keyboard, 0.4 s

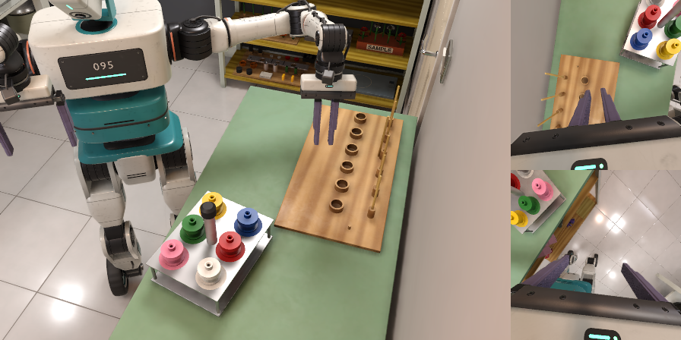R -489 739 805, 0 100 0, -98 0 -21, 128. L 168 832 920, -1 96 -27, -100 0 2, 24. Base. Camera 1055, -1 72 70, 100 1 0

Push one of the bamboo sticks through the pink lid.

L> d75 f4 w56 k3
